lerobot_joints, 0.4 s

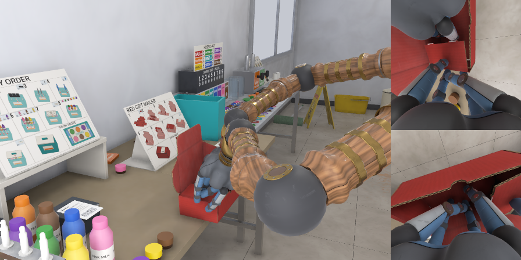R joints 28 77 -105 97 63 -66 47, 700 5 789, 23 14 -96, 83 48 27, 0, tips 0 26 159, 33 8 190, -1 37 190, -26 5 188. L joints 56 70 -103 120 48 -65 107, 662 122 847, 42 -27 -87, -77 -62 -18, 0, tips 0 -26 162, 26 -15 187, -1 -35 190, -33 -3 189. Torso joints 301. Base. Camera 265 1083 1377, 40 -87 -29, -91 -42 0
{"right_j1.pos": 27.7, "right_j2.pos": 76.6, "right_j3.pos": -105.3, "right_j4.pos": 97.3, "right_j5.pos": 63.0, "right_j6.pos": -65.5, "right_j7.pos": 46.8, "right_grip.pos": 0, "right_thumb_x.pos": 0.0, "right_thumb_y.pos": 26.5, "right_thumb_z.pos": 159.4, "right_index_x.pos": 32.8, "right_index_y.pos": 8.1, "right_index_z.pos": 189.6, "right_middle_x.pos": -0.9, "right_middle_y.pos": 37.4, "right_middle_z.pos": 189.7, "right_ring_x.pos": -25.7, "right_ring_y.pos": 5.4, "right_ring_z.pos": 188.1, "left_j1.pos": 55.8, "left_j2.pos": 69.6, "left_j3.pos": -103.3, "left_j4.pos": 120.0, "left_j5.pos": 47.9, "left_j6.pos": -65.1, "left_j7.pos": 107.1, "left_grip.pos": 0, "left_thumb_x.pos": 0.0, "left_thumb_y.pos": -25.7, "left_thumb_z.pos": 161.7, "left_index_x.pos": 26.4, "left_index_y.pos": -15.0, "left_index_z.pos": 187.4, "left_middle_x.pos": -1.4, "left_middle_y.pos": -34.6, "left_middle_z.pos": 190.1, "left_ring_x.pos": -32.6, "left_ring_y.pos": -3.3, "left_ring_z.pos": 189.5, "t1.pos": 301.1, "forward.pos": 0.0, "left.pos": 0.0, "turn_left.pos": 0.0}

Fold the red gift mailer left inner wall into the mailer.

{"right_j1.pos": 26.7, "right_j2.pos": 76.3, "right_j3.pos": -105.7, "right_j4.pos": 96.1, "right_j5.pos": 63.3, "right_j6.pos": -66.0, "right_j7.pos": 47.0, "right_grip.pos": 0, "right_thumb_x.pos": 0.0, "right_thumb_y.pos": 28.9, "right_thumb_z.pos": 157.8, "right_index_x.pos": 30.7, "right_index_y.pos": 2.6, "right_index_z.pos": 189.6, "right_middle_x.pos": -0.9, "right_middle_y.pos": 33.2, "right_middle_z.pos": 189.3, "right_ring_x.pos": -37.9, "right_ring_y.pos": 3.0, "right_ring_z.pos": 191.1, "left_j1.pos": 52.0, "left_j2.pos": 74.5, "left_j3.pos": -105.8, "left_j4.pos": 115.1, "left_j5.pos": 55.1, "left_j6.pos": -62.2, "left_j7.pos": 93.1, "left_grip.pos": 0, "left_thumb_x.pos": 0.0, "left_thumb_y.pos": -26.7, "left_thumb_z.pos": 160.7, "left_index_x.pos": 37.2, "left_index_y.pos": 3.8, "left_index_z.pos": 190.2, "left_middle_x.pos": -1.0, "left_middle_y.pos": -31.5, "left_middle_z.pos": 189.5, "left_ring_x.pos": -32.3, "left_ring_y.pos": -3.4, "left_ring_z.pos": 189.4, "t1.pos": 299.3, "forward.pos": 0.3, "left.pos": 0.0, "turn_left.pos": -0.1}
